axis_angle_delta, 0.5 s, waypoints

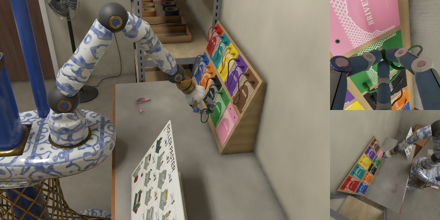R 653 108 155, 60 12 -79, -64 67 -38, 8, tips 0 -14 147, 11 3 149, -10 3 149. Base. Camera 326 -1026 963, 10 81 -57, 99 -13 -1

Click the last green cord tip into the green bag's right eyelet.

position: 3.1 3.3 3.2; rotation: 0.45 -0.09 0.89 23.9; gripper: 0.0; thumb: 0.0 0.1 0.0; index: -1.3 -0.2 -0.5; middle: 1.2 -0.2 -0.5
base: 0.0 0.0 0.0
